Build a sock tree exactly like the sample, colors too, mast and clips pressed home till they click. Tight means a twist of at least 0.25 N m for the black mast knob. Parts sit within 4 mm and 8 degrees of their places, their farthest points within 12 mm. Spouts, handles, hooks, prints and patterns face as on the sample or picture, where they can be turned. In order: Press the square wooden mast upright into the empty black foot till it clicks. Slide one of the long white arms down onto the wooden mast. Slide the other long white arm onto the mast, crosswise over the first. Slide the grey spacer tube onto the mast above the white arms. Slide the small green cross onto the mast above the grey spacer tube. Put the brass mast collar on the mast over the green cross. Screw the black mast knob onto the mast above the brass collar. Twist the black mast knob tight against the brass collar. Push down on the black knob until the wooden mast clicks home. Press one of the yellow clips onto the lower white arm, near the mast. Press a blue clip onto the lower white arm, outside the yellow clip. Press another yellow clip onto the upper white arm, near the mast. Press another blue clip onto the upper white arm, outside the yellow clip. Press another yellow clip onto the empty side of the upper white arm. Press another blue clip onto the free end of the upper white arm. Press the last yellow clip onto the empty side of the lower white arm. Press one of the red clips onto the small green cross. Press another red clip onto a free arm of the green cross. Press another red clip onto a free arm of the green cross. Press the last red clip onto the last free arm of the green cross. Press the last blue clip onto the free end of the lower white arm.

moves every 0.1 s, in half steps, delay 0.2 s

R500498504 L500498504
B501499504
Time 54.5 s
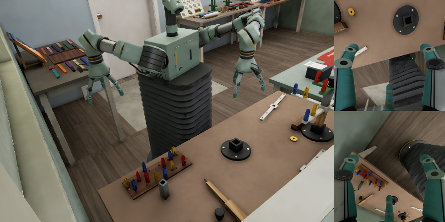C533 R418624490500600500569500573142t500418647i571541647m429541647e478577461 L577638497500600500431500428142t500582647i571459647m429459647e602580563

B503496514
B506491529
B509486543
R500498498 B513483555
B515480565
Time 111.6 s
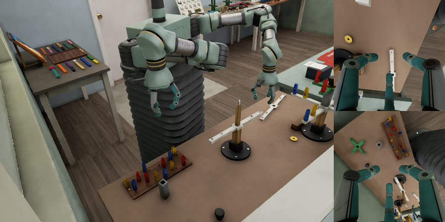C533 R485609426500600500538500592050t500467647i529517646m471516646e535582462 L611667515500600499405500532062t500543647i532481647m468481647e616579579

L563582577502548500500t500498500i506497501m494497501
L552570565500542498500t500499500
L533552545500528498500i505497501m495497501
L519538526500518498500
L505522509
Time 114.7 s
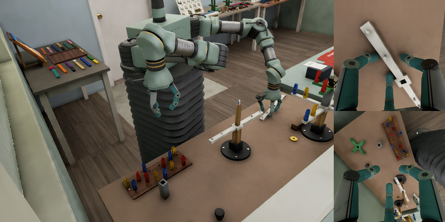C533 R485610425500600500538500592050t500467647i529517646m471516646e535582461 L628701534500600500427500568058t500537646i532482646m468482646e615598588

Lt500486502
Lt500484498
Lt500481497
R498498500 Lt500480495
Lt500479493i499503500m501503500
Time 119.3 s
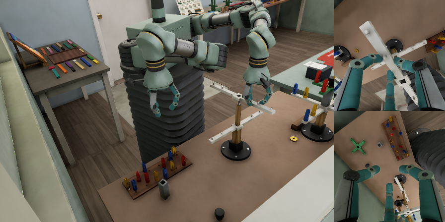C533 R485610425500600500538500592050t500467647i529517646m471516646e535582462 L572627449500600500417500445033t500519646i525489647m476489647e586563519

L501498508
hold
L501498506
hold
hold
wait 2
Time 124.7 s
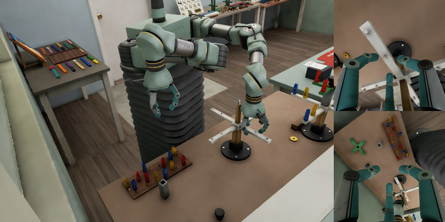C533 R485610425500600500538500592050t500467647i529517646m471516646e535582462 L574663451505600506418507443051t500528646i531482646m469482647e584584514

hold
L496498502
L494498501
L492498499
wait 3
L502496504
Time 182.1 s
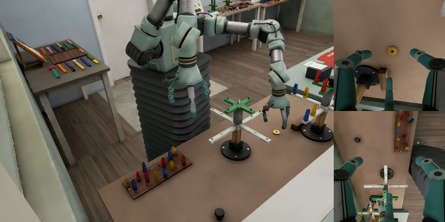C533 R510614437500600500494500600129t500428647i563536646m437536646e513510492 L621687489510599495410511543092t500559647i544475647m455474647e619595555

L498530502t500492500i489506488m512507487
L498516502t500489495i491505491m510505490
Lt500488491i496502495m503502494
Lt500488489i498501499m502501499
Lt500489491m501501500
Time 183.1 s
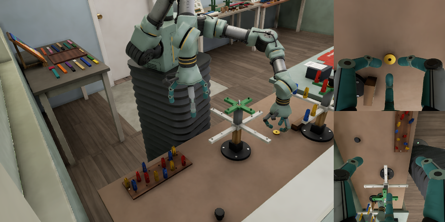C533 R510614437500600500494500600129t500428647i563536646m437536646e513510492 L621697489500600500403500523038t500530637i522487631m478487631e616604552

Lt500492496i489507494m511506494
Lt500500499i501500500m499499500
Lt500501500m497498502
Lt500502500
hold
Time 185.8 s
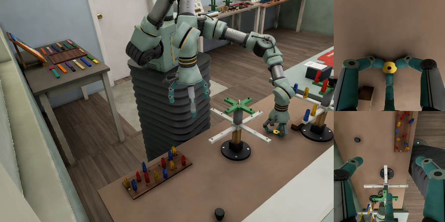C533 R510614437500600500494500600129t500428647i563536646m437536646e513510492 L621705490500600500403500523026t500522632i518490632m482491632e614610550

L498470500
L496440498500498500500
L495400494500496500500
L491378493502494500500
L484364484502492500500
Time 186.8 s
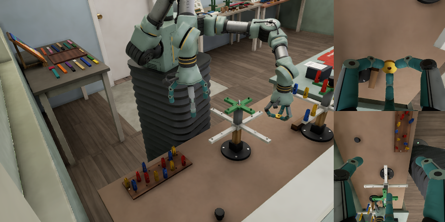C533 R510614437500600500494500600129t500428647i563536646m437536646e513510492 L617673484500600499401500516026t500522632i518490632m482491632e617586550

L434412431500490500500
L425412428500488500500
L412412435500488500500
L405410446500488500500
L397410463500490500500
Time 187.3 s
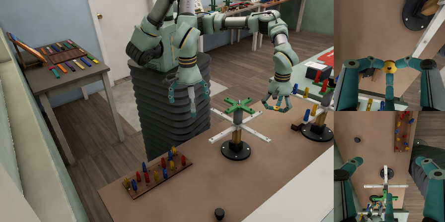C533 R510614437500600500494500600129t500428647i563536646m437536646e513510492 L606655472500600500400500509026t500522632i518490632m482491632e612577540

L393412478500490500500
L388414492500490500500
L388420505500488500500i492506495m509503495
L391430512500490500500
L399450515500490502500
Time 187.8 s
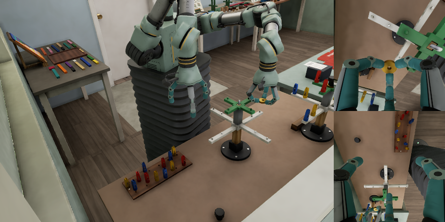C533 R510614437500600500494500600129t500428647i563536646m437536646e513510492 L584636463500600500400500501026t500522632i518490632m483491632e602566530

L419480513500492502500e480496480
L441508509e488516481
L466526506
L484530504
L496522502
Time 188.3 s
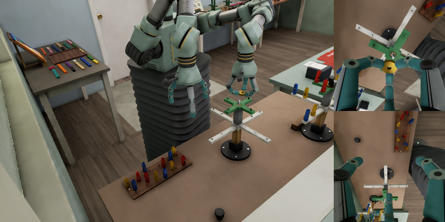C533 R510614437500600500494500600129t500428647i563536646m437536646e513510492 L565628464500600500400500494026t500522632i519490632m483490632e597560526

hold
hold
L498498504
hold
hold
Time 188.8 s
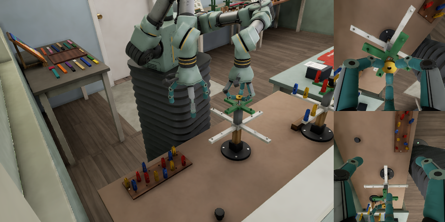C533 R510615437500600500494500600129t500428647i563536646m437536646e513510492 L563632464500600500400500494026t500522632i519490632m483490632e597563525

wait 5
L500498504
L503498506
hold
hold
hold
L498496502t500495498m508504496
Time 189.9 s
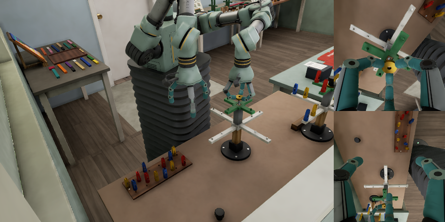C533 R510615437500600500494500600129t500428647i563536646m437536646e513510492 L563632465500600500400500494026t500522632i519490632m483490632e597563526

L498498502
L498504502
L498510502
L498512504
L498512504
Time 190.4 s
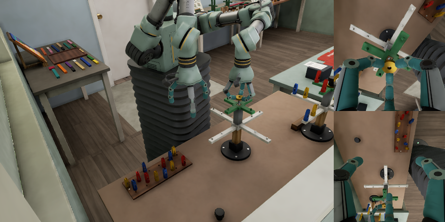C533 R510614437500600500494500600129t500428647i563536646m437536646e513510492 L563633465500600500400500494026t500522632i519490632m483491632e597563525

L500510502
L500508502
hold
hold
hold
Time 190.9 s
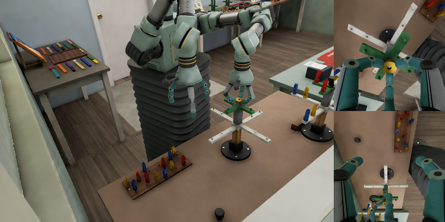C533 R510615437500600500494500600129t500428647i563536646m437536646e513510492 L563636465500600500400500494026t500522632i519490632m483491632e598565525

L498510504
L498520504
L498524504
L500516502
L500508502
hold
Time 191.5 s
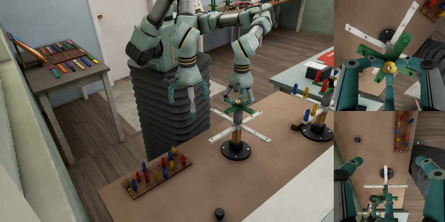C533 R510614437500600500494500600129t500428647i563536646m437536646e513510492 L563639465500600500400500494026t500522632i519491632m483491632e598567525

hold
Lt500497499i495503498m504502498
L498498502t500500501i499500500m501500500
Lt500502500i501499500m499499500
L498494502t500503500i502499500m498499500
L500482504t500504500i503498500m497498500
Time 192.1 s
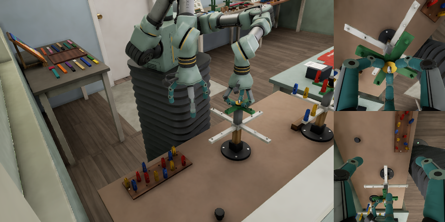C533 R510614437500600500494500600129t500428647i563536646m437536646e513510492 L563640465500600500400500494027t500523633i519490632m482490633e598568525

L501464510t500504500i504498500m497498500
L510450531t500502500m496497500
L519446558
L530442587i500499500
L538440604i500499500
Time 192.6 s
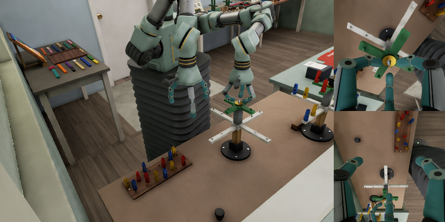C533 R510615437500600500494500600129t500428647i563536646m437536646e513510492 L564634467500600500400500494036t500527632i523488632m478488632e598565526

L541438614
L541438616500498500500
L539440616
L539440616
L539440614
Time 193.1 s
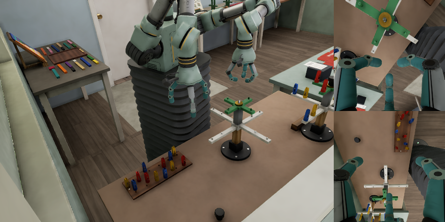C533 R510614437500600500494500600129t500428647i563536646m437536646e513510492 L572622489500600499400500493038t500527632i523487632m477487632e609555545

L539440614
L539442614
L537444611
L533450599
L525458582
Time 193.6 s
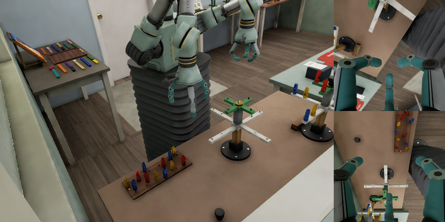C533 R510614437500600500494500600129t500428647i563536646m437536646e513510492 L580609514500600499400500493038t500527632i523487632m477487632e616548572

L519470560
L513478541
L504488522
hold
hold
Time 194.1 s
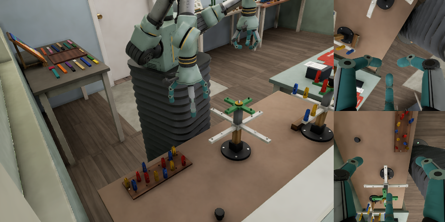C533 R510614437500600500494500600129t500428647i563536646m437536646e513510491 L586602529500600499400500493038t500527632i523487632m477487632e617546592

hold
hold
hold
L496496498
hold
hold
L496498498
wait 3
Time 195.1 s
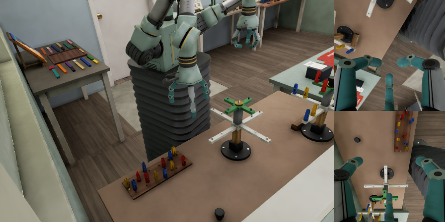C533 R510614437500600500494500600129t500428647i563536646m437536646e513510492 L586602529500600500400500493038t500527632i523487632m477487632e617546592

B501504504
B503514517
B505529535
B507542552
B509550561
B509552563
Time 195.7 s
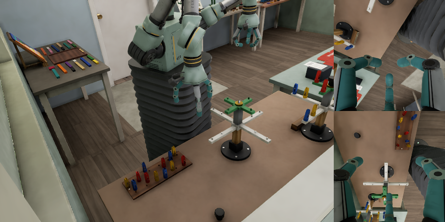C533 R518615439501600501489499599129t500428647i563536646m437536646e520510496 L589601535501600501401501489038t500527632i523487632m477487632e619546601

B508547557
B506537544
B504521527
hold
hold
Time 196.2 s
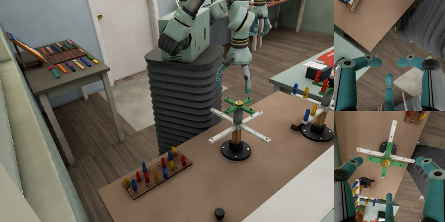C533 R564614469499600499468501595129t500428647i563536646m437536646e551510520 L613603578499600499405499468038t500527632i523487632m477487632e625545645

hold
hold
hold
hold
hold
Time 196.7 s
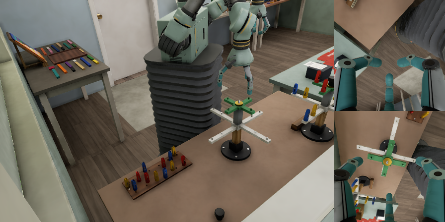C533 R562615466501600501468500595129t500428647i563536646m437536646e551510520 L610602575500600500405500467038t500527632i523487632m477487632e625546645

hold
hold
hold
hold
hold
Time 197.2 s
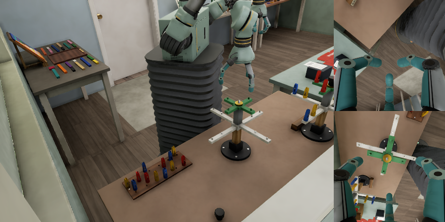C533 R563614468500600500468500595129t500428647i563536646m437536646e551510521 L612602577500600500406500467038t500527632i523487632m477487632e625546645

L498498502
hold
hold
hold
hold
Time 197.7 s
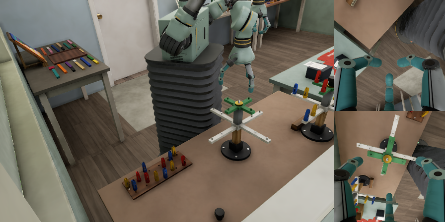C533 R563614468500600500468500595129t500428647i563536646m437536646e551510521 L611602577500600500406500467038t500527632i523487632m477487632e625546645

hold
R485510474500488500500t500507500i492496500m508496500
R474524445500476500500t500510500i489494500m511494500
R460538414500464500500t500509500i489494500m511494500e500516391
R454546396500458500500t500507500i489494500m511494500e511530384
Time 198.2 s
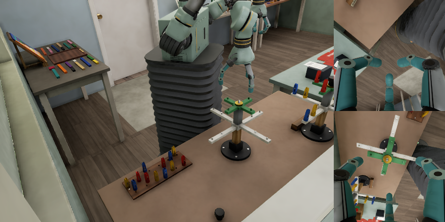C533 R562615466500600500465500594121t500431647i559534647m441534647e551510516 L611602577500600500406500467038t500527632i523487632m477487632e625546645

R449550389500454500500t500505500i489494500m511494500e519546385
R449550387500452500500t500505500i489494500m511494500e515552386
R449550387498450500500t500507500i489494500m510494500e495550382
R449550389498450500500t500508500i490494500m510494500e474546376
R447550389498450498500t500509500i490494500m510494500e456544376
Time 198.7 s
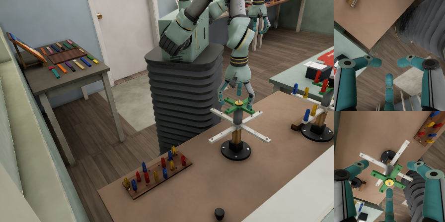C533 R554624446500600501440499580091t500441647i544526646m456526646e552516496 L611602576500600500406500467038t500527632i523487632m477487632e625546645

R447550389498452498500t500509500i496497500m504497500e450548381
R447550387498452500500t500511500i496498500m504497500e447554387
R451548389498452500500t500512500i498499500e448560395
R451550391500452500500t500503499i494496499m506497499
R452550393500452500500t500513497i481489494m519489494
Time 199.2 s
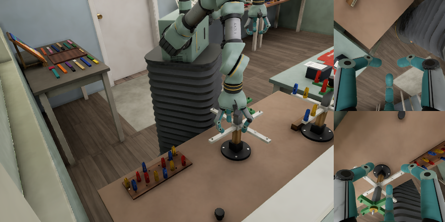C533 R543637419500600500413500550063t500457647i533519647m467519647e541528465 L611602576500600500406500467038t500527632i523487632m477487632e625546645

R454554396498452500500t500504499i496498499m504498499
R455560402498454498500t500514497i489494496m511494496e465592425
R460568412498456498500t500497502i510506503m490506503e485604435
R463576420498456498500e500616446
R470584431498456500500t500493502e507624453
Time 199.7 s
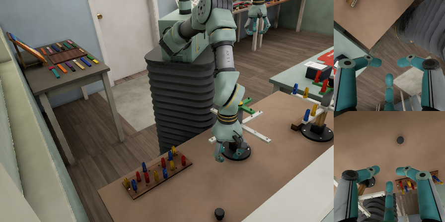C533 R534648398500600501402500519039t500468645i522513644m478513644e532541450 L611602576500600500406500467038t500527632i523487632m477487632e625546645

R473594441498454500500e505632459
R479602452498456500500e504636467
R482606464498458498500e504636479
R487602477498468498500e507630489
R493592489498478498500e506616495 Le502504498
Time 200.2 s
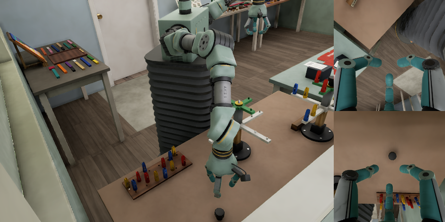C533 R528670381499600501401500483055t500464647i531518647m469518647e532573438 L611602576500600500406500467038t500527632i523487632m477487632e625546645

R496570496e504590502
R498548502
R498524504
hold
hold
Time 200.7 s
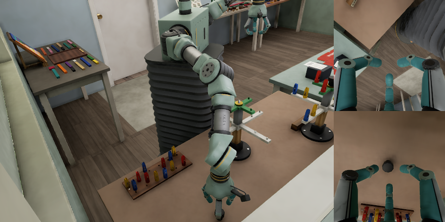C533 R527687378500600500404500471055t500464647i531518647m469518647e533591438 L611602576500600500406500467038t500527632i523487632m477487632e625546645

hold
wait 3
R501494506
hold
R501494506
hold
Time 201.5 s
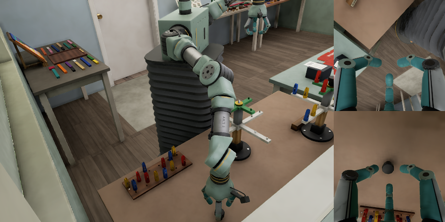C533 R527688379500600500404500471055t500464647i531518647m469518647e533590438 L611602576500600500406500467038t500527632i523487632m477487632e625546645

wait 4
R500522504t500505500i496498500m504498500e502538504
R501546506e505568509
R501556508t500505500i496497500m504498500e505580511
R501546506t500505500i496497500m504497500e504568514
R500524504t500505500i496497500m504497500
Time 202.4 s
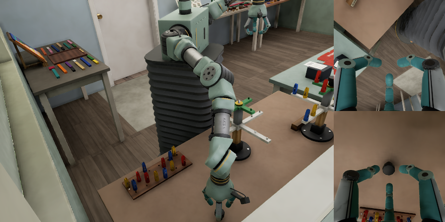C533 R527692379500600500404500471048t500468647i528516647m472516647e534598439 L611602576500600500406500467038t500527632i523487632m477487632e625546645

R500508504500500500500t500505500i496498500m504498500
Rt500505500i496498500m504498500
Rt500505500i496498500m504498500
Rt500505500i496498500m504498500
Rt500500499i500499500m504498500
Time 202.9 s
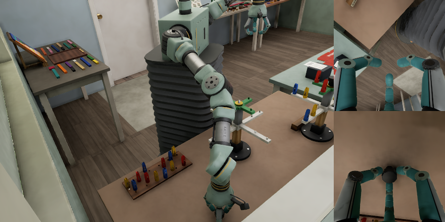C533 R527697379500600500404500471035t500475647i522513647m478513647e534603440 L611602576500600500406500467038t500527632i523487632m477487632e625546645

Rt500504498i495497498m504497498
Rt500512495i485491493m514492493
Rt500520491i476486486m522487487
Rt500516494i480489490m518490491
hold
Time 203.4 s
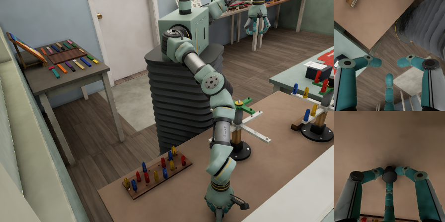C533 R527697379500600500404500471030t500477646i521512647m480511646e534603440 L611602576500600500406500467038t500527632i523487632m477487632e625546645

Rt500514494i481488490
Rm518490491
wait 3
Re494496497
hold
R500490504e491482493
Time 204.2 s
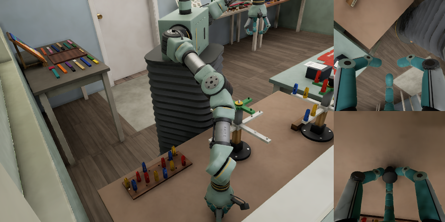C533 R527697379500600500404500471029t500479646i520512646m480511646e534603440 L611602576500600500406500467038t500527632i523487632m477487632e625546645

R503474510500498500500
R509452523500496500500
R520430548500492500500
R528416571500490500500
R536408589500488500500t500515493i481487489m519490490
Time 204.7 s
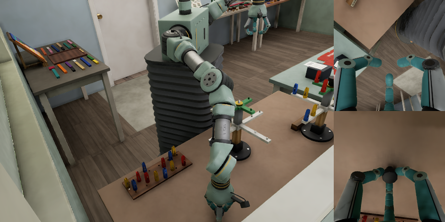C533 R528695381500600500405500470029t500479646i520512646m481511646e535597439 L611602576500600500406500467038t500527632i523487632m477487632e625546645

R537406594500486500500t500517492i479486487m521489488
R539406596500486500500t500519490i476484485m524487486
R537406596500486502500t500520490i474484484m525486485
R539408596500486502500
R539408596502486502500
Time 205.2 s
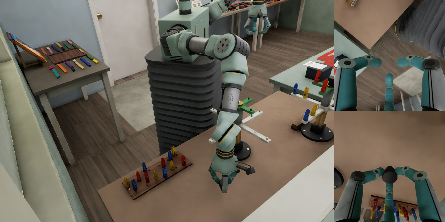C533 R536674400501600500408500461028t500479646i520512646m481511646e550563450 L611602576500600500406500467038t500527632i523487632m477487632e625546645

R539408596502486500500
R539408596502486500500
R539408596500486500500
R539408594500486500500
R539408594500486500500
